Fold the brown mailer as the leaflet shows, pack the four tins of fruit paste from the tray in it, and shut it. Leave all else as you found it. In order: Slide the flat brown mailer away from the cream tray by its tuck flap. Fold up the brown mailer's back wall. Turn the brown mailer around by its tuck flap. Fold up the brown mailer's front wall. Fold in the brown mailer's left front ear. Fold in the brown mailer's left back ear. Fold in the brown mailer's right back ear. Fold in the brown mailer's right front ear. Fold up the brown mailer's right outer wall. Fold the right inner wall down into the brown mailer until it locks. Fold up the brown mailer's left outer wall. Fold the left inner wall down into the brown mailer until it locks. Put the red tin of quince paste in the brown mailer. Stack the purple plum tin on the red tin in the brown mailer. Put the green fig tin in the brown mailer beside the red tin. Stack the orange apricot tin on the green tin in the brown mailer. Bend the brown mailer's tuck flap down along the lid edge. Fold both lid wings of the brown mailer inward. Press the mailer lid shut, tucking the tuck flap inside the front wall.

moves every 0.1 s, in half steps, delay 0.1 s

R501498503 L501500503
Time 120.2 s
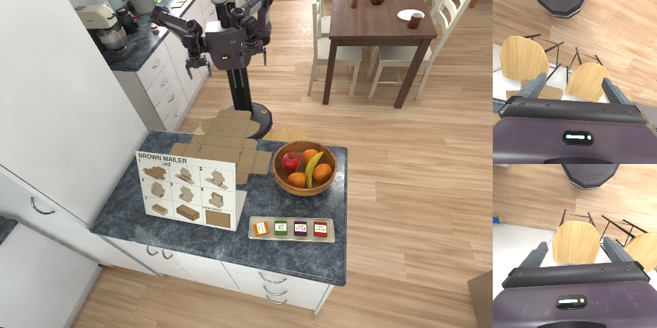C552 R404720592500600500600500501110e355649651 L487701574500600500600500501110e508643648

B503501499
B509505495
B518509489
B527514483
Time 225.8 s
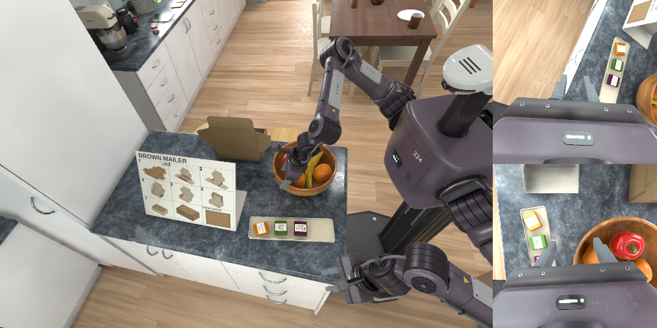C552 R511710382464593506515500599072e561625442 L532704294449585515490476597030e630664249

R526530407497496486500
R526534410496496488500
R530546422498498489500
R530558436497498491500
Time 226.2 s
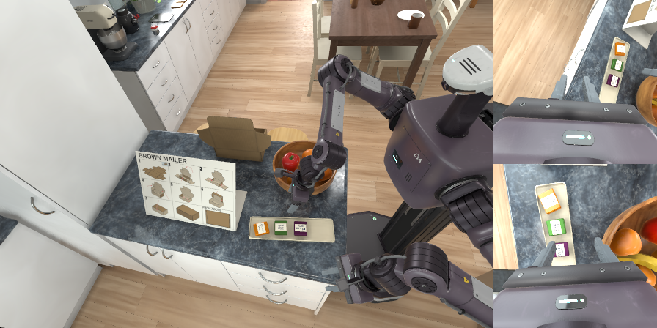C552 R516718361474597504513500599076e557631425 L532704294449585515490476597030e630664249

R530562455497498493500
R526558472499498494500
R516538487
R507514497
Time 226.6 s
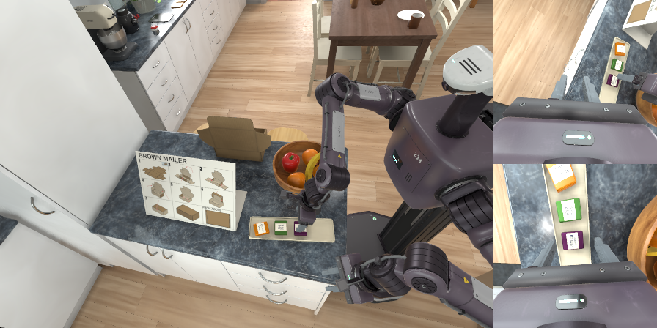C552 R522731352480598503512499599076e555638418 L532704294449585515490476597030e630664249

R502500501
hold
hold
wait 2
R502498504
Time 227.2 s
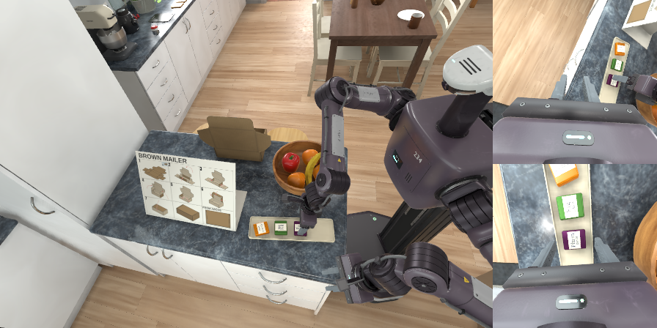C552 R522732352479598503512500599076e555638418 L532704294449585515490476597030e630664249

hold
R502498504
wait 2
R504516501
R506532499
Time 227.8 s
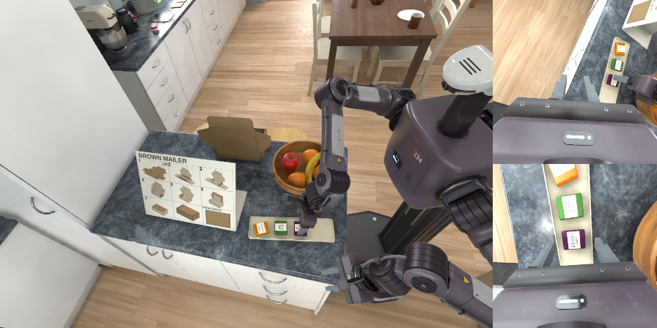C552 R522732352479598503512500599076e554639418 L533704294449585515490476597030e630664249

R506544499e494522484
R506546499500500500493e494522484
R506536499
R502518501
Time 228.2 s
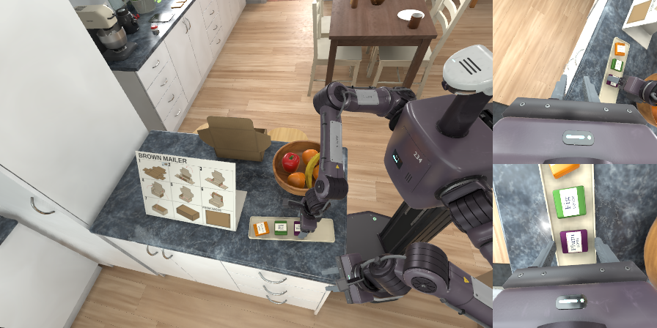C552 R523742351480598503512499599076e553643415 L532704294449585515490476597030e630664249

R502506504
hold
R502498501499500502493
R502498501
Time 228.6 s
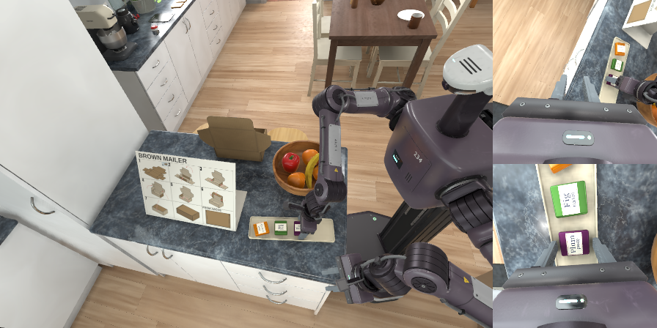C552 R523744351479598503512500599063e553643415 L533704294449585515490476597030e630664249

R502498501500500500493
R501498503
R502498504500500500493
hold
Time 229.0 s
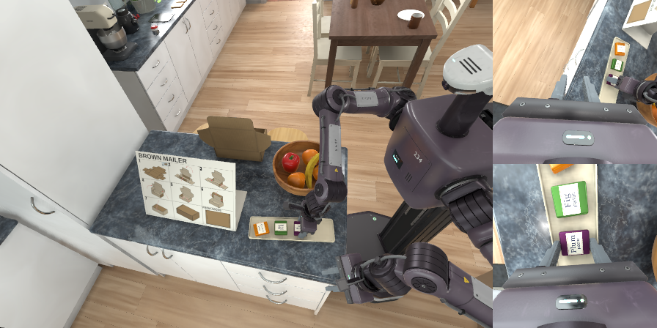C552 R523744351479598503512500599057e553643415 L532704294449585515490476597030e630664249

hold
hold
R502482501
R501460503
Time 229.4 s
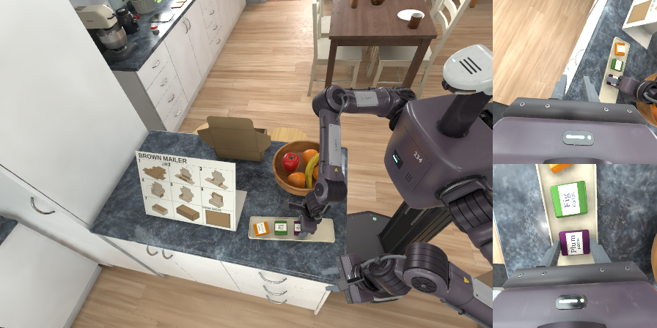C552 R523742351479598503512500599057e553643415 L532704294449585515490476597030e630664249

R495436511
R488420521501502503500
R480412530499502504500
R474414543501502506500
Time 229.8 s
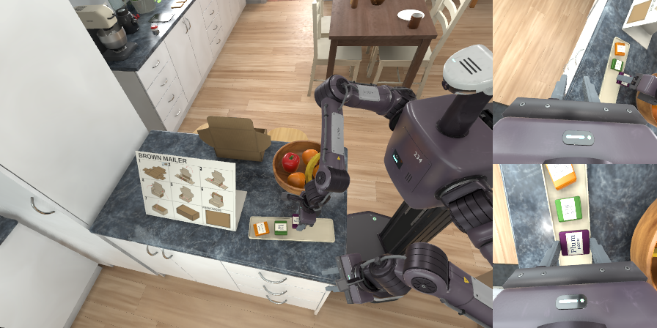C552 R520726355477597503512500599057e555634421 L533704294449585515490476597030e630664249

R472432563502502508500e518460545
R473450580502502511500e516464559
R475460592503504514500
R475464596503504514500
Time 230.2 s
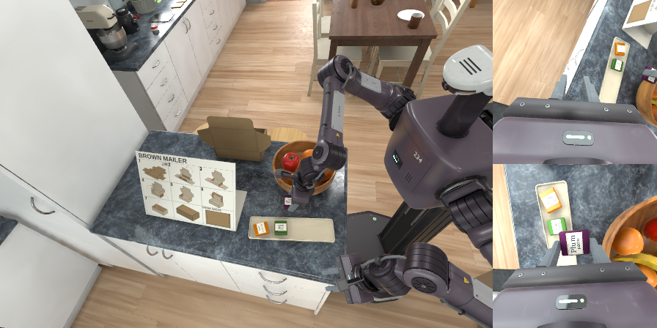C552 R514714371469595504514500599057e559626435 L532704294449585515490476597030e630664249

R476468597503502514500
R478470598503502514500
R490476599501502510500e527490578
R503484600501502506500e532494581
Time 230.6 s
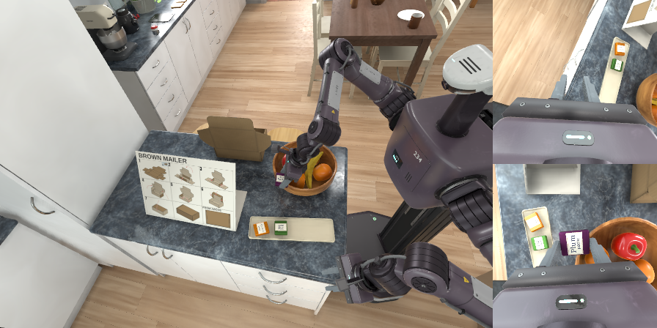C552 R509708394460592506516500599057e564623453 L532704294449585515490476597030e630664249

R514492603501502503500e534504583
R522496604502504501500
R524498605
R524498602500502500500
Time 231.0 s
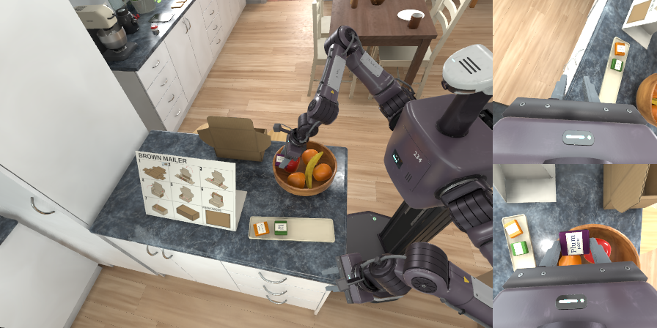C552 R512707414460591507518500598057e573625473 L533704294449585515490476597030e630664249

R525498603
R522498604500502500500e557534576
R517500605501504498500e556538568
R509504602e551546560
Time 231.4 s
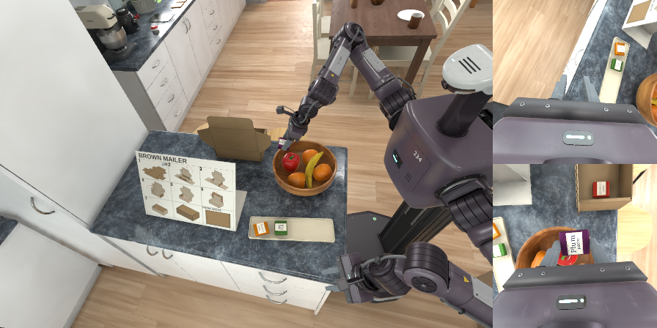C552 R516707437460591507519500598057e585634491 L533704294449585515490476597030e630664249

R492512595501504498500e537546546
R474518586501504496500e519538529
R449528569498502489500e487514501
R431536550497502483500e457490474
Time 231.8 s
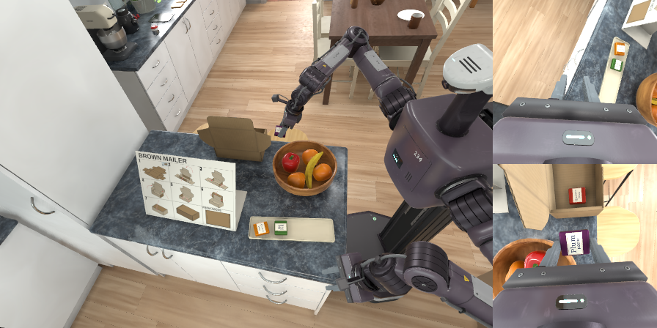C552 R510711456465593507521500598057e589642498 L533704294449585515490476597030e630664249

R417536534497502483500e433486456
R412534523497502483500e418500446
R410536517496502488500
R411540511497502491500
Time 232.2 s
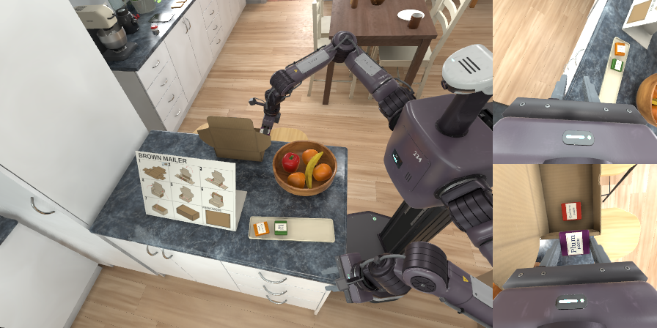C552 R490720462478597505523500597057e574641487 L532704294449585515490476597030e630664249

R425552508e427536447
R445566507e444552465
R470568506e463552483
R487560501499500502515
